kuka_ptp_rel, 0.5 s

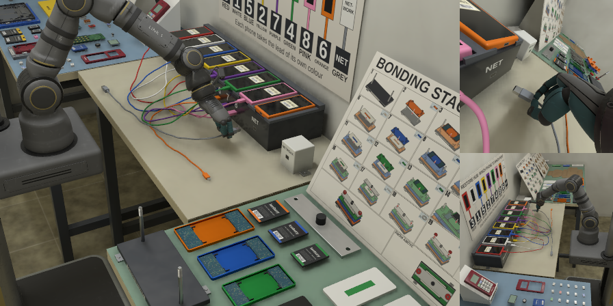R joints 4 21 -23 109 -41 32 102, 466 -261 36, 22 0 -97, 0 -100 0, 0, tips 15 33 90, 16 44 91, 6 38 53. Torso joints 474. Base. Camera -144 -1395 802, 41 74 -54, 88 -47 2

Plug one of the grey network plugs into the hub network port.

PTP_REL {A1 2.47, A2 4.57, A3 3.70, A4 -5.82, A5 0.62, A6 1.72, A7 0.39}
SET_thumb({thumb_x -0.1, thumb_y -1.2, thumb_z 1.5})
SET_index({index_x 0.0, index_y 1.0, index_z 0.7})
